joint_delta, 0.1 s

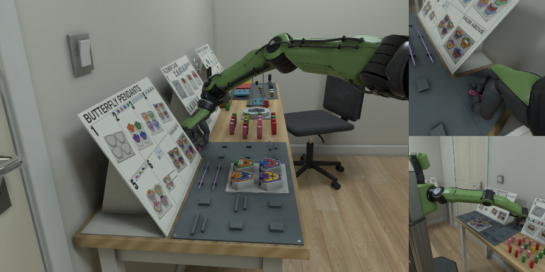R joints -52 98 45 57 99, 359 -666 -2, -2 17 -99, 99 12 0, 0, tips 18 35 106, 19 57 107, 7 43 70, -10 40 62. Torso joints 544. Base. Camera 658 392 421, -28 -90 -32, -95 31 -6

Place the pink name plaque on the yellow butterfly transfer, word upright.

R500500500500500501t501503498i500496498m500500497r500500497 B500500500
